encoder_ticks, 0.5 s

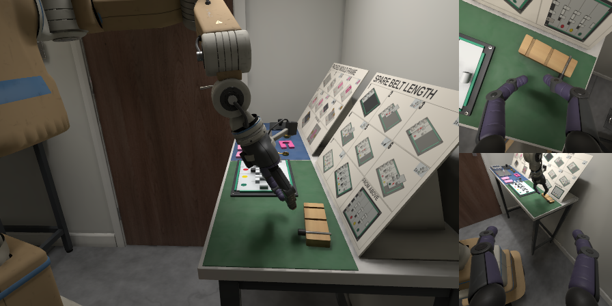R joints 33 59 -31 145 -50 -6 168, 313 -100 242, 27 85 -46, 96 -29 4, 126, tips 0 -74 146, 0 74 147. L joints 96 33 -124 94 -58 -23 -78, 498 338 55, 38 21 -90, 65 -75 10, 26, tips 0 21 146, 0 -21 146. Torso joints 570. Camera 623 -168 347, -41 85 -34, 91 42 -6
2424,2722,1691,3695,1477,1976,3963,126,0,-74,146,0,74,147,3144,2428,641,3120,1384,1783,1166,26,0,21,146,0,-21,146,570

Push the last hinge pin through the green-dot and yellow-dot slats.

2420,2721,1690,3693,1479,1975,3958,126,0,-74,146,0,74,147,3090,2398,642,3113,1515,1655,829,26,0,21,146,0,-21,147,572
